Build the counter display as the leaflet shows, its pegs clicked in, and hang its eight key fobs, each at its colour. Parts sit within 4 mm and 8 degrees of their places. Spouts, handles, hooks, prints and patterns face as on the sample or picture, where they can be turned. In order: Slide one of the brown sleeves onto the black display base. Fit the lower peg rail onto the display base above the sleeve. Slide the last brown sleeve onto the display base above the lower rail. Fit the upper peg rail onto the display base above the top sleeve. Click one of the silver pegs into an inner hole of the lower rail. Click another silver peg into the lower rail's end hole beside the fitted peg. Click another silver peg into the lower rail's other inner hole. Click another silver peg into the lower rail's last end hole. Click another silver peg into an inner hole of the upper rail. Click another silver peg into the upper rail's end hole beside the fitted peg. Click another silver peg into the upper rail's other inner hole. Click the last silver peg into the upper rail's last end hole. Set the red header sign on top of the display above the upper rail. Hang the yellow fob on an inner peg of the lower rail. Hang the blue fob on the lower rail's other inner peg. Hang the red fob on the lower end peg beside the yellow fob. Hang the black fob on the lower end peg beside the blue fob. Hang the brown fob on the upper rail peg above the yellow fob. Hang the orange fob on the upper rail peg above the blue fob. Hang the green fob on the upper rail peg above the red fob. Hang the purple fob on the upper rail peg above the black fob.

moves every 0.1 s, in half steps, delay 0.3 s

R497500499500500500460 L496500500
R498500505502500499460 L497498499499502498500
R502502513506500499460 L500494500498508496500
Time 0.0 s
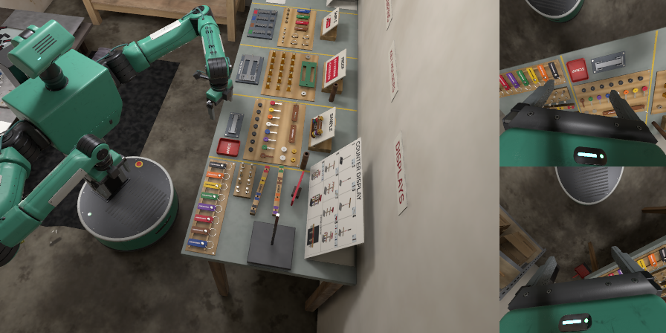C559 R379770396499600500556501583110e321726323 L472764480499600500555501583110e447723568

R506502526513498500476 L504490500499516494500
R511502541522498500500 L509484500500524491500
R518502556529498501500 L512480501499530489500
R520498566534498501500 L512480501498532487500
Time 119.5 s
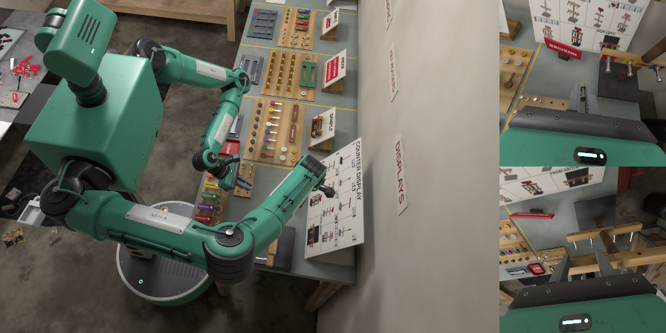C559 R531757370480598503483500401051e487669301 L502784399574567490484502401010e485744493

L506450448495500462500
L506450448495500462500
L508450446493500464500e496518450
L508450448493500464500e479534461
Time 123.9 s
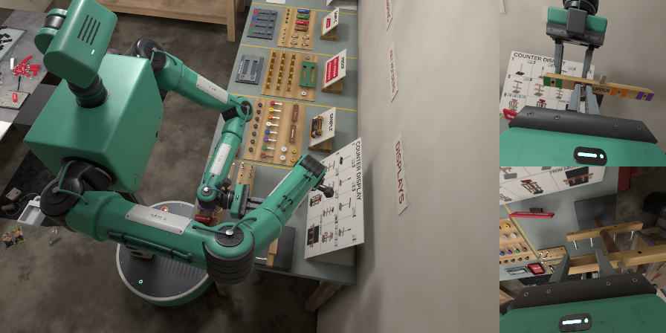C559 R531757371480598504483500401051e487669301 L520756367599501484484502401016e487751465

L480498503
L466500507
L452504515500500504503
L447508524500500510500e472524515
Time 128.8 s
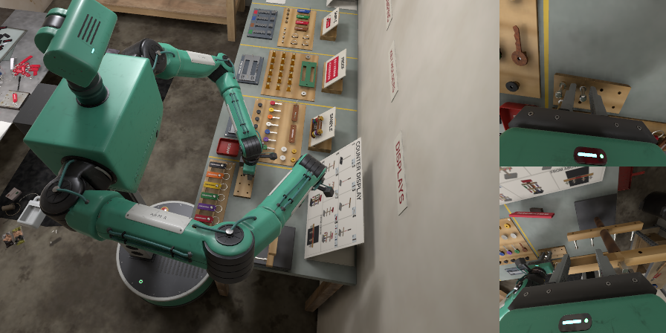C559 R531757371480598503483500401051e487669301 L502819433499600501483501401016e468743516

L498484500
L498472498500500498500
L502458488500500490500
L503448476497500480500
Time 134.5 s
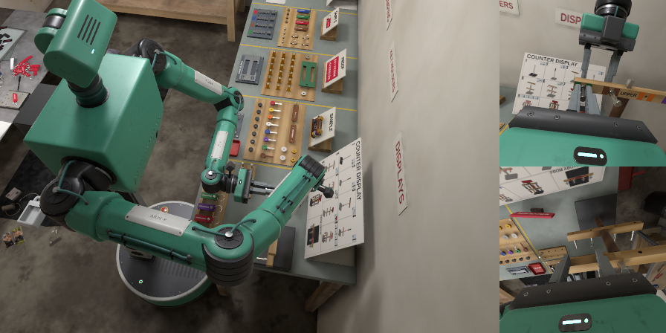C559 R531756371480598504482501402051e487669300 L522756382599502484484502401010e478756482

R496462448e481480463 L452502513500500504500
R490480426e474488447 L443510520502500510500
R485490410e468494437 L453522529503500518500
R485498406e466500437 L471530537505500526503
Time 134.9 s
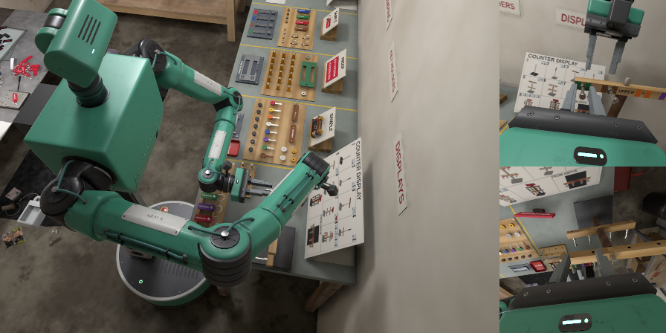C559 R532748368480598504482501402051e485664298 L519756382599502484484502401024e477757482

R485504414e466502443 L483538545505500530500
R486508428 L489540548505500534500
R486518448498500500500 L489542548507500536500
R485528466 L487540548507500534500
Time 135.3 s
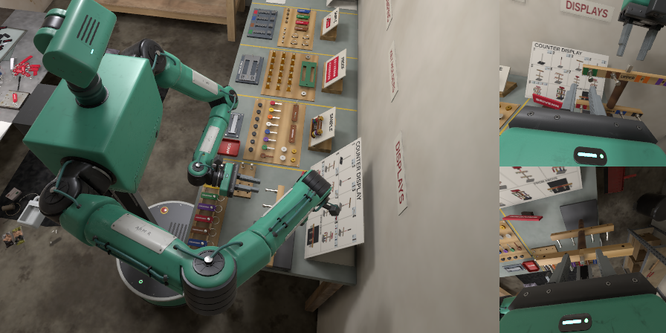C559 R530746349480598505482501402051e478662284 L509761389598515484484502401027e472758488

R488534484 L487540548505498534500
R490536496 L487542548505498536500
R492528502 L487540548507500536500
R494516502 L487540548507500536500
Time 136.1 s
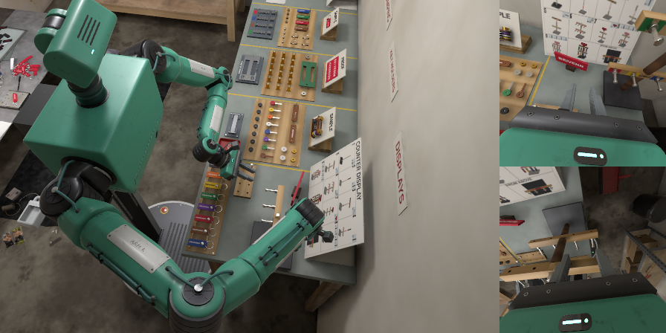C559 R525756336480598504482500402051e473668275 L504780410576565489484502401027e466751508

L485538546507500536500
L483538549505500536500
L481536549505500534500
L481534549507500534500
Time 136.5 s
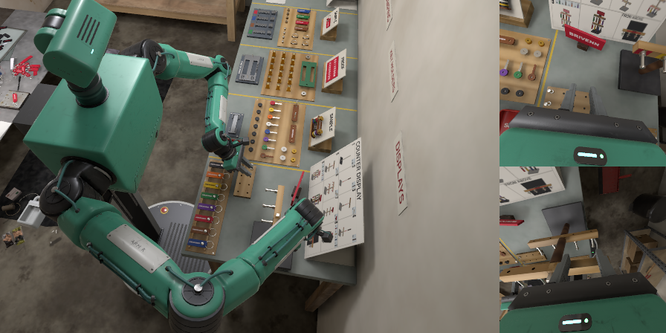C559 R525756336480598504482500402051e473668275 L501788421556583492484502401027e465745517

L483534549507500536500
L483534547505500536500
L483532545505500534500
L483530543507500530500
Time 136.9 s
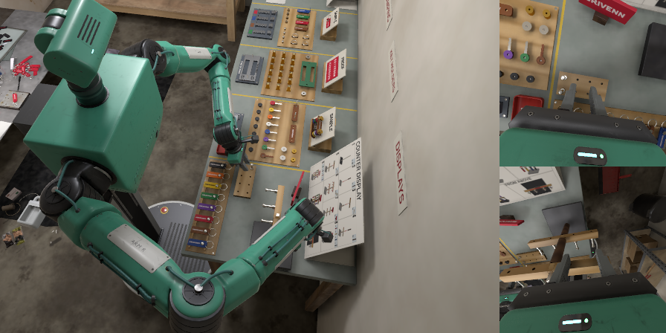C559 R525757337480598504482500402051e473668275 L498797432532595496483501401027e464738525

L487520530505500522500
L493510518502500514500
L496504508
L496500502500500502500
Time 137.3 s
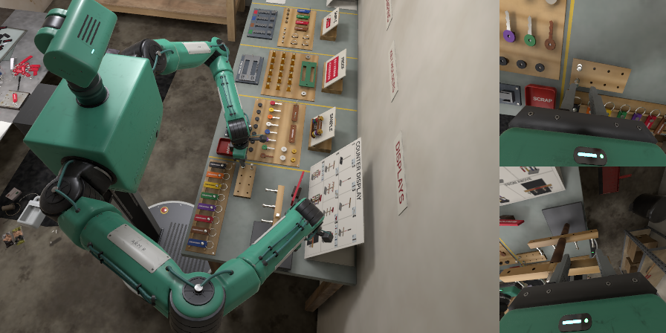C559 R525757337480598504482500402051e473668275 L495804442506600500484501401027e463733529

hold
hold
hold
hold
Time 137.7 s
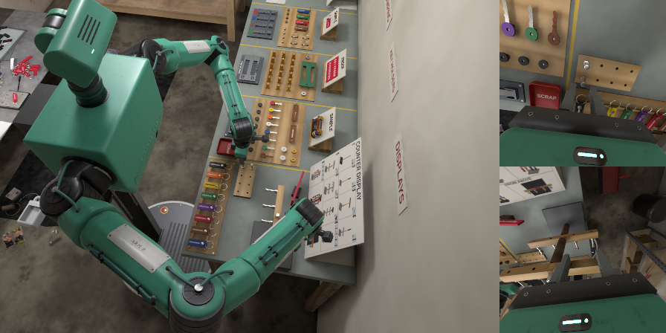C559 R525756337480598504482500402051e473668275 L494806445500600501484501401027e463733530

L498500498
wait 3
L498508498
L500520498
L500536500502502500500
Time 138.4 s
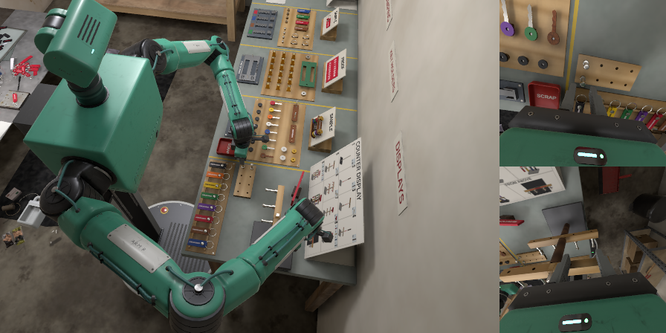C559 R525756337480598504482500402051e473668275 L494806444500600501484501401027e463733529

L498546500
L498540498
L498530500
L498520500
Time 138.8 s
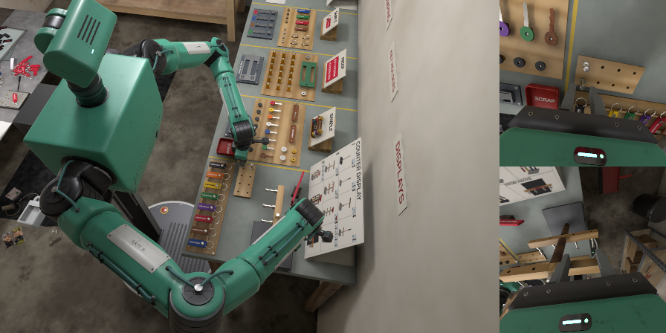C559 R525756337480598504482500402051e473668275 L494811445499600501483501401027e463735528

L498510500
L498504500
hold
hold
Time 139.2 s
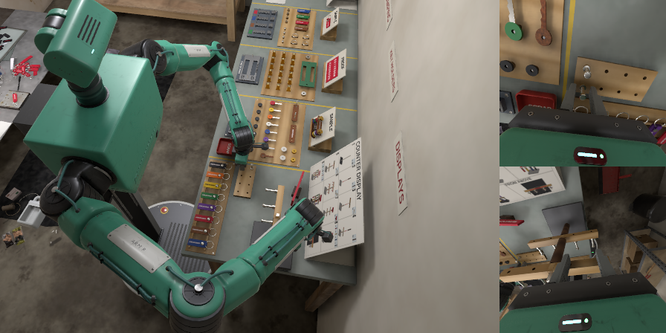C559 R525757337480598504482500402051e473668275 L494818444499600502483501402027e462737527

L500496498500500500474
hold
L498498500
hold
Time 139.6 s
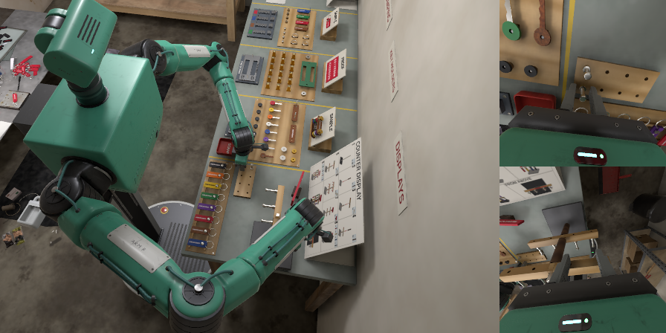C559 R525756337480598504482500402051e473668275 L494819445499600502483501402027e462738526

L498496500
L498486500
L498472496500500498500
L501458478498500490500
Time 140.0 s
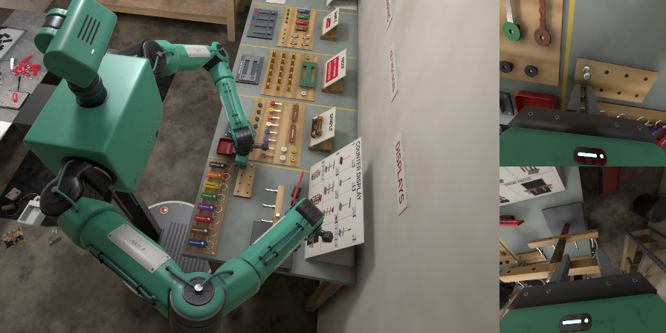C559 R525757336480598504482500402051e473668275 L494819445499600502483501402010e462737526

L505450456495500480500
L506450438495500472500
L508454426495500466500
L508456422495500464500
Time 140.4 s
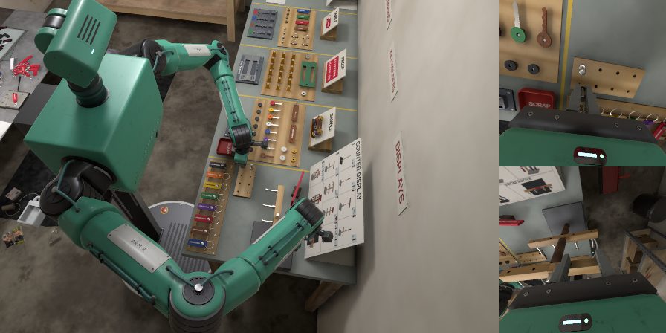C559 R525756337480598504482500402051e473668275 L495812441505600500483501402010e462736527

L510456422493500464500
L510456422493500462500
L508454422493500462500
L508452422493500462500
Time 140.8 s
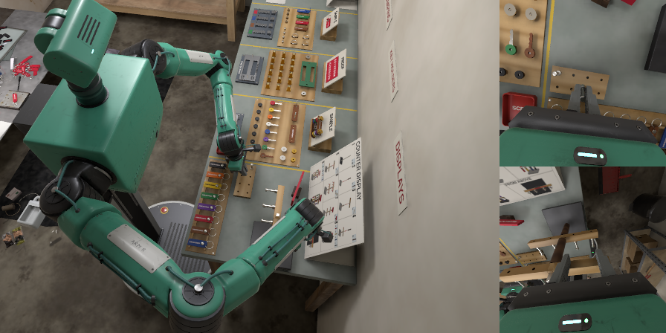C559 R525757336480598504482500402051e473668275 L497802425530595497483502402010e465742519

L508454424495500464500
L508454424495500464500
L508452424493500462500
L506452424493500462500
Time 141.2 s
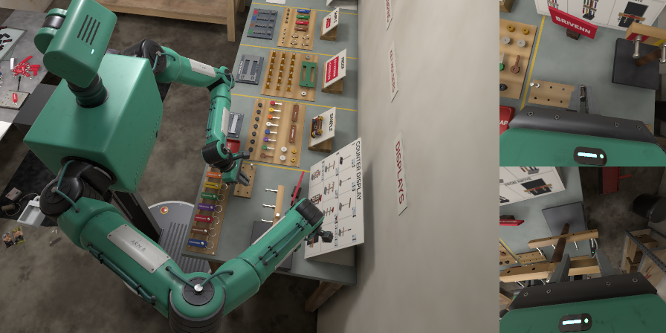C559 R525756336480598504482500402051e473668275 L499792408555583492483502401010e469751506

L504452424493500464500
L506450424493500464500
L506450424495502464500
L504450424495502462500
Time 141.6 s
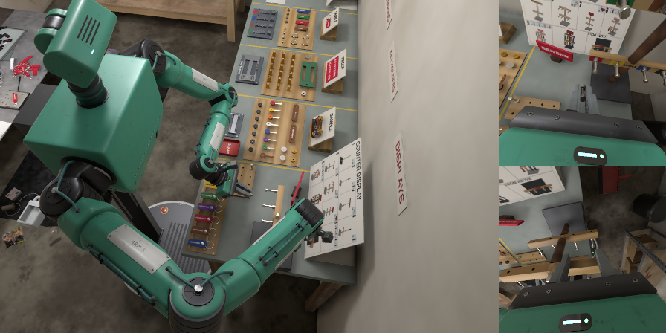C559 R525757336480598504482500402051e473668275 L501782390576564489483502401010e472758489

L504450424493500462500
L504450426493500464500
L502450426493500464500
L502450426493502464500
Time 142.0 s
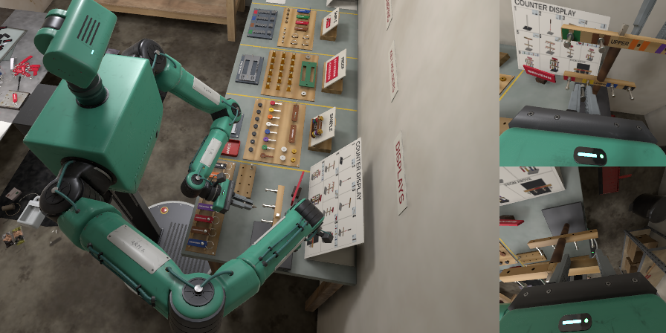C559 R525757336480598504482500402051e473668275 L503771373591539486484503401010e476760471

L506452432493502466500e492504438
L518462445495500474500e491504454
L529474461497500482500
L533484479
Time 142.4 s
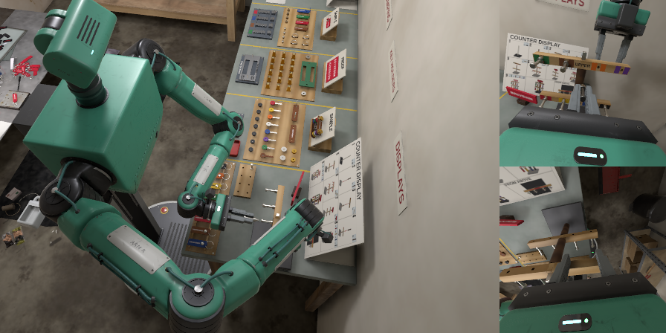C559 R525757336480598504482500402051e473668275 L504761356598512484484502401010e478759454

L528494491
L516498500
L502498502500500498500
hold
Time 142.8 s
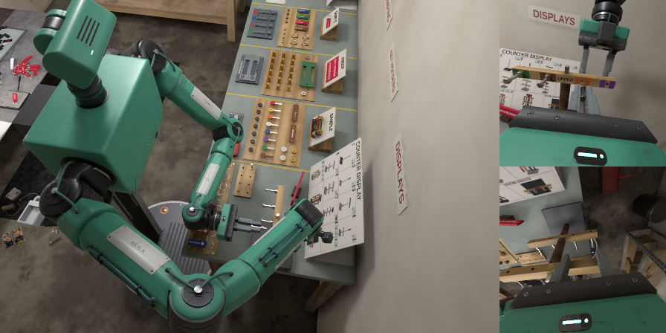C559 R525757336480598504482501402051e473668275 L511756348599501484484503401010e478759446

R498498502
hold
hold
L500500506
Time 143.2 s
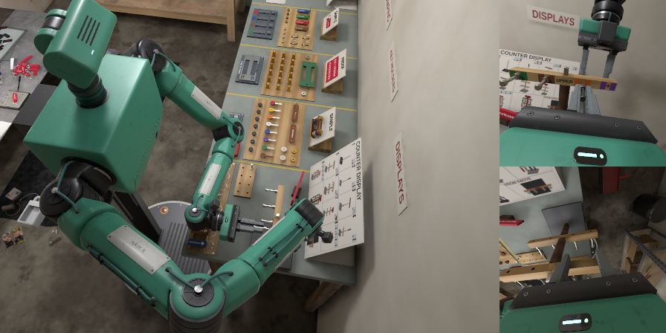C559 R525757336480598504482501402051e473668275 L512756347599500484484503401010e479758446

hold
L498498506
hold
hold
hold
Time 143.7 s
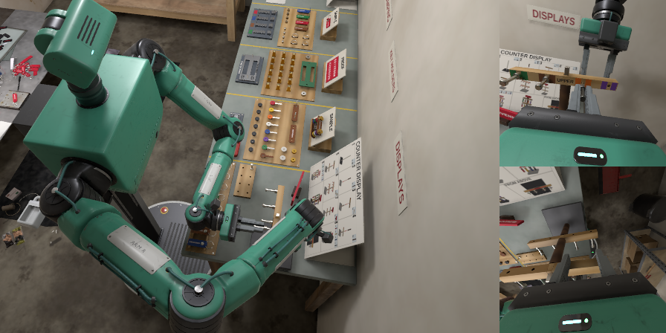C559 R525757336480598504482501402051e473668275 L512756348599501484484503401010e479758446

L498496500498504500500
L498496500498506500500
L498496500500506500500
L498496500500506500500
L498496500
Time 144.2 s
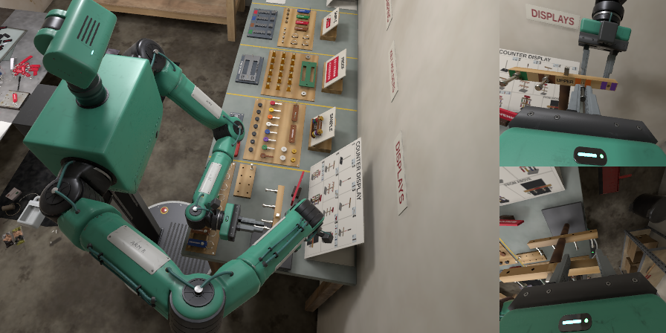C559 R525757336480598504482501402051e473668275 L512756348598501483483502402010e479758447

hold
hold
hold
R492498504e504496506 L500498504500496498500
R488498504 L502498504500494498500
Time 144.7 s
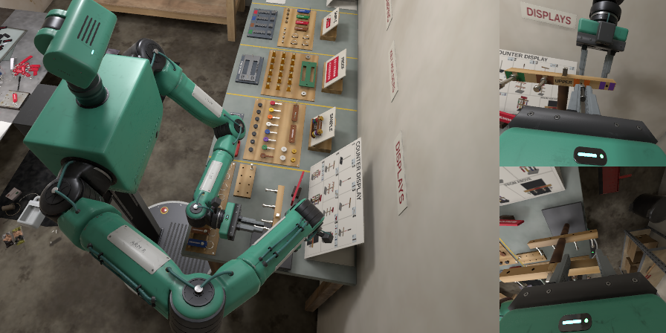C559 R525757336480598504482501402051e473668275 L512756347598501479479502402010e480758448

R492498504500498500500 L502498502500496498500
L504498502
L506498502
L508498502
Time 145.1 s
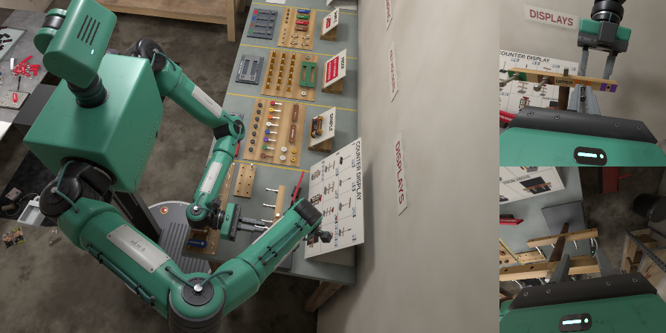C559 R524757336480598504482500402051e473667275 L513756348598500482482502402010e480758447

L510498500
R494498502 L512498500
R488500504 L516498502
R486500504 L520498501
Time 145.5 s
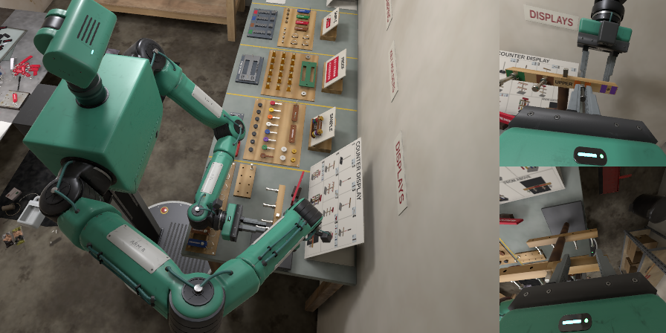C559 R525757336480598504483501401051e473667275 L514756347598499482482502402010e480757447

R484500504 L526498501
R482500507 L530498501
R478502507 L536496501
R476502507 L540496499500498500500
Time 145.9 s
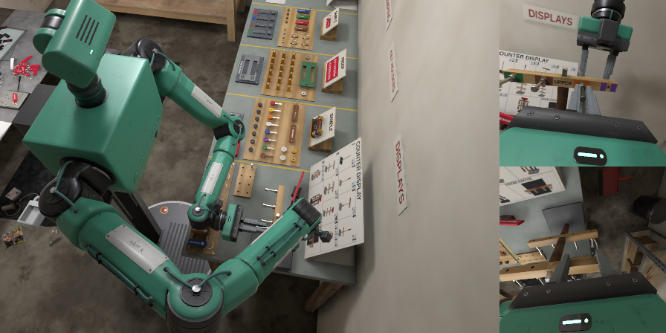C559 R524756336482598504482501402051e473667275 L514756347598500482482502402010e480757447

hold
hold
R480504507 L532496501
R486504506 L526496503
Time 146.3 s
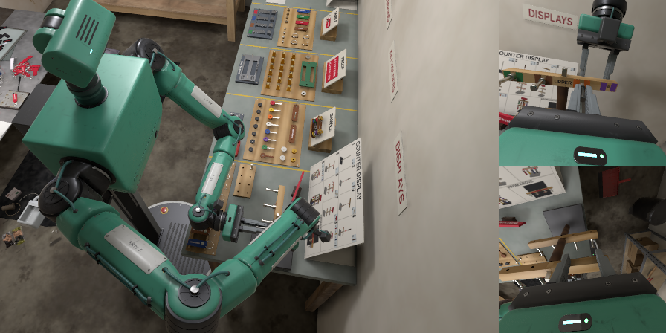C559 R525756336484599504482501402051e472666274 L514756347598500482482502402010e480757447

R490504506 L520496503
R494504504 L516496504
hold
L516494504
hold
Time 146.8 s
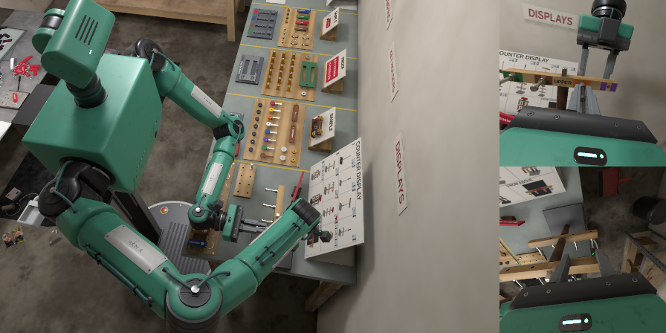C559 R525756336482598504483501402051e473667275 L514756347598500482482502402010e480757447

R494500504
L514494504
L508494506
L502494506
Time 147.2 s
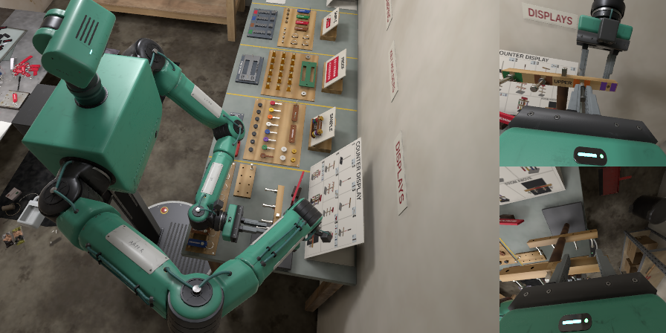C559 R525756336481598504483501401051e473667275 L514756347598500482482502402010e480757447

L496496508
L490496508
L486498506
L484498502
hold
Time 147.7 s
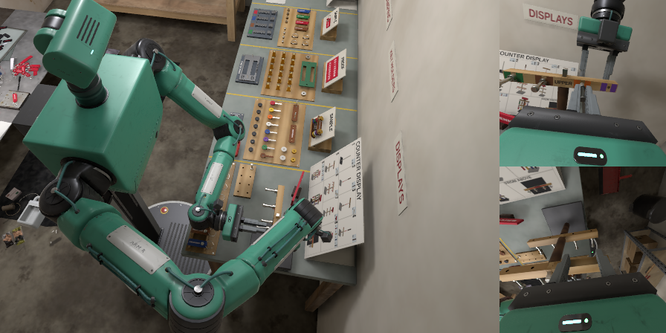C559 R525757336480598504483501401051e473667275 L514756347598500482482502402010e480758447

hold
R498498502
L498498504
hold
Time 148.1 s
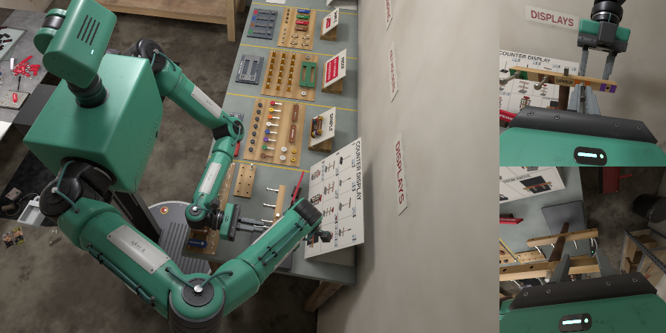C559 R524757337480598504483501401051e473667275 L512756348598500483483502402010e479758447

hold
R498498504
R498498506
hold
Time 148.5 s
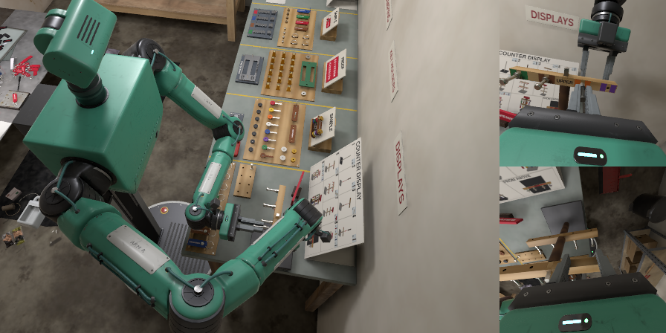C559 R524757336480598504483501401051e473667275 L512756348598500483483502402010e479758447

hold
hold
L498498502500502502500
L498500502500502506500
L498500502500504510500
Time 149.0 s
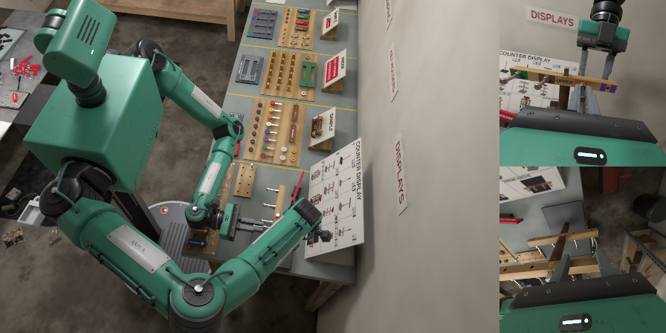C559 R524757337480598504483501401051e473667275 L512756348598500483483502402010e479758447

L498502500502506512500
L500502502502504510500
L500500502500502506500
L498500502
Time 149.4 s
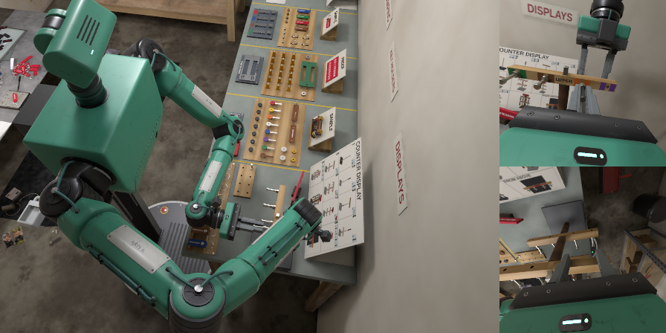C559 R524757337480598504483501401051e473667275 L512756348598505480480502402010e479758448

hold
hold
hold
L502498502500502500500
L506498502e512490506
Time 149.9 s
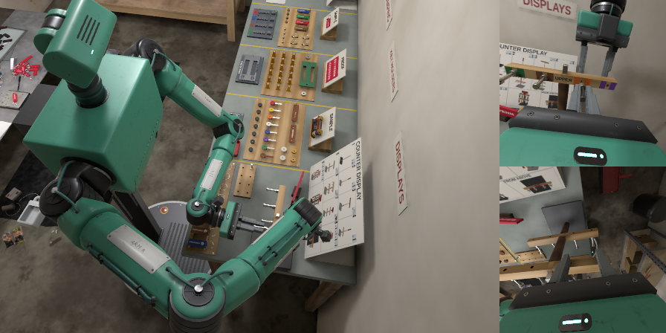C559 R524757337480598504483501401051e473667275 L512757347597509479478502402010e479758449

L510498502500502502500
L510498500
R496498502 L510496500
L510496500
R492498504 L512498500
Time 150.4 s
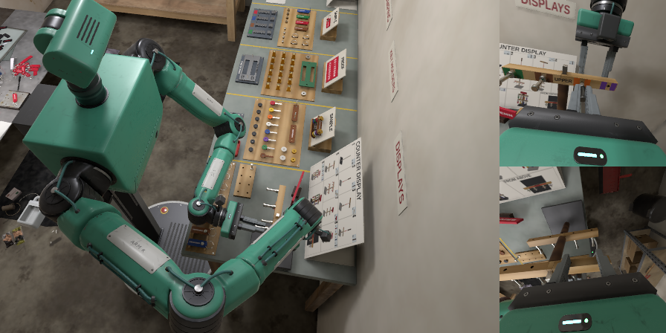C559 R524757337480598504483501401051e473667275 L514757347597510477477502403010e481757450

R488498504 L514498500
R486498504 L516498500
R484498506 L518498499
R482498507 L518498499
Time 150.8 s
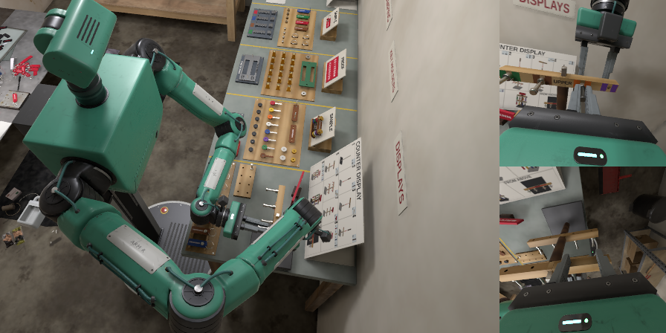C559 R524757337480598504483500402050e473667275 L515757347597510477477502403010e481757450

R480498507500498504500 L522498499
hold
hold
R486500506 L518500499
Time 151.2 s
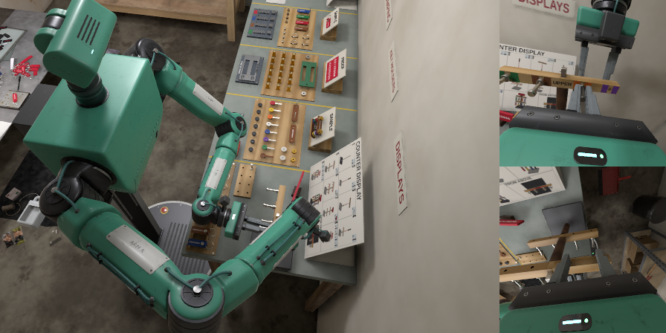C559 R524757337482598504482500402051e473667274 L516757347597510477477501403010e482756450

R492500504 L512500500
R496500504 L506500502
R498498504e506498510 L500498502
Re504500506 L498498502
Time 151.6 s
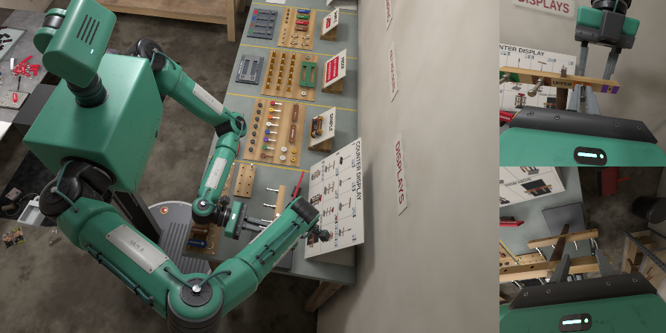C559 R524756337482598503482500402050e473667275 L516756347597510477476501403010e482756450

hold
hold
hold
L498498502500500498515
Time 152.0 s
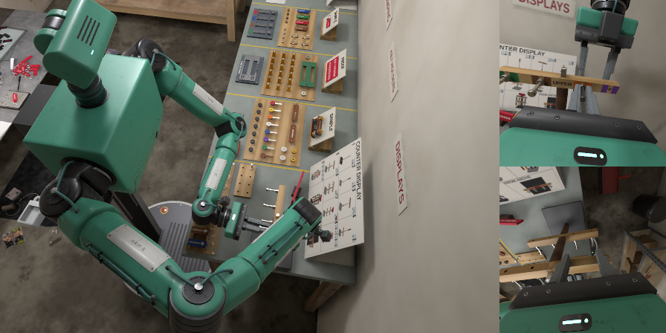C559 R524757337480598504483500402051e473667275 L516757347597510477477502403010e481757450

hold
R498498502
hold
L488498504
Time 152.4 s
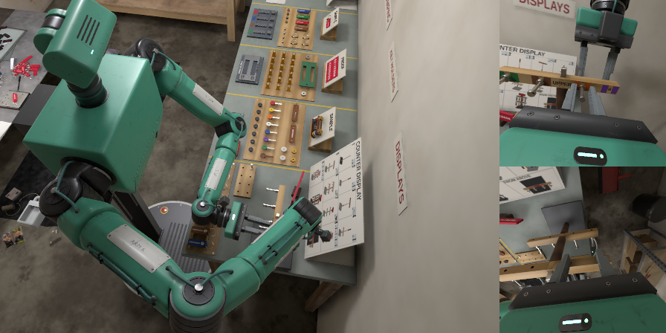C559 R524757337480598504483500401051e473667275 L516757347597510478477502403025e481757450

L472496509
L457498519500500504500
L447502532502500508500
L455514547502500514500
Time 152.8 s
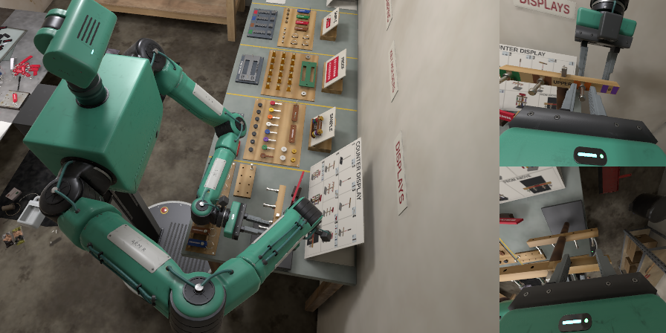C559 R524757337479598504483500401051e473667275 L515757347597510477477502403025e481757450

L474528563505500524500
L490538574507500532500e494506568
L500544580507500534500
L502546580507498534500
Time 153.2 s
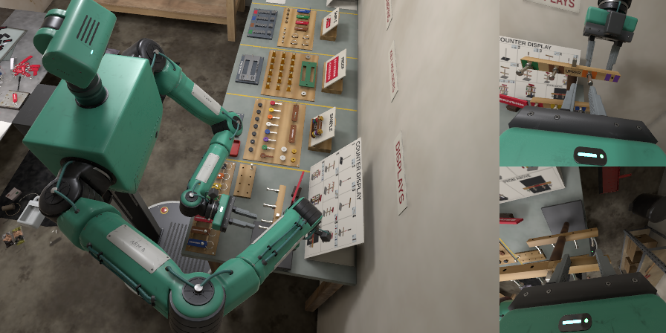C559 R524757337480598504483500401051e473667275 L505759355596519477477501403025e477760454

L500546580507498536500
L498544580507498536500
L498544580507498536500
L498544580507500536500
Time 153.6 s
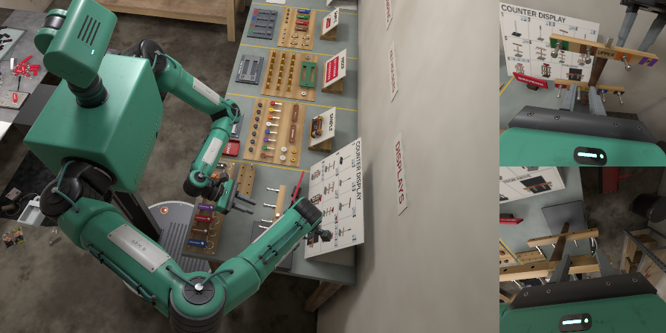C559 R524757337479598504483500401051e473667275 L505769372587544480477500403025e475761470

L500544580509500536500
L498544580509498536500
L496542580507498536500
L496542580507498536500
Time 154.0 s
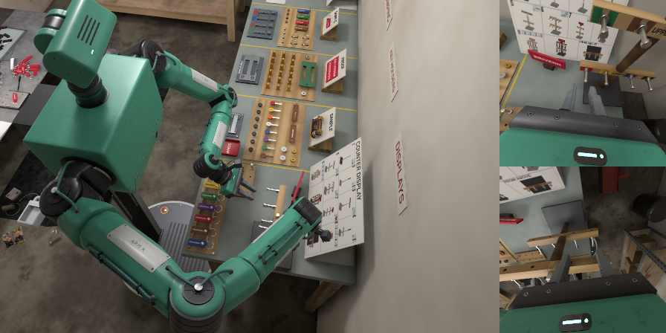C559 R524757337480598504483500401051e473667275 L505779390572568483478499403025e472758488

L496542580509498536500
L496542580509498536500
L496540580509498536500
L496540580509498536500
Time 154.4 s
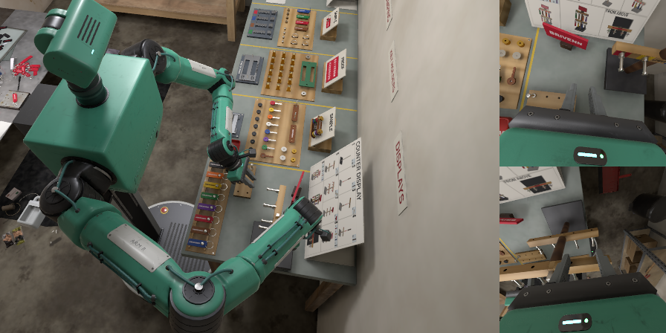C559 R524757337480598504483500401051e473667275 L505789408550586488480499402025e469752504

L496540580507498536500
L494536578507498534500
L494534574509500532500
L496528560507500528500
